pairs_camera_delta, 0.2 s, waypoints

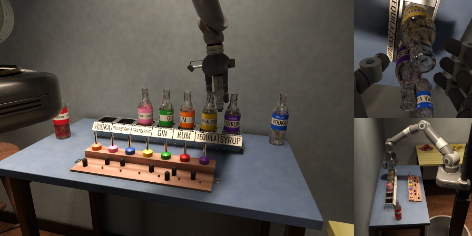R 155 -60 915, 13 94 33, 9 -34 94, 78, tips 0 -49 176, 30 53 177, 0 52 178, -30 47 177. Camera 406, 1 -95 -31

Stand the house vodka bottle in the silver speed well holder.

position x=+40 y=-19 z=-6 rotation rx=-0.2 ry=-6.5 rz=-5.9 grip=-2 thumb thumb_x=+0 thumb_y=-2 thumb_z=+0 index index_x=+0 index_y=-3 index_z=+1 middle middle_x=+0 middle_y=-3 middle_z=+0 ring ring_x=+0 ring_y=+2 ring_z=+0
